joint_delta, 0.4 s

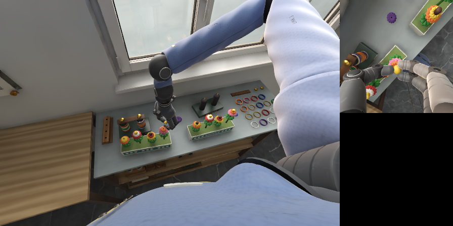R joints 96 31 -115 131 -70 -11 -28, 519 -102 977, 1 0 -100, -82 -57 -1, 7, tips 0 -17 158, 15 12 160, -15 14 160. Torso joints 846. Base. Head -15 55. Camera 127 -24 1651, 55 -15 -82, -26 -97 0

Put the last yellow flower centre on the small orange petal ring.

R478453511500491486647497t500502499i500499500m500498499 B500500500 E501500
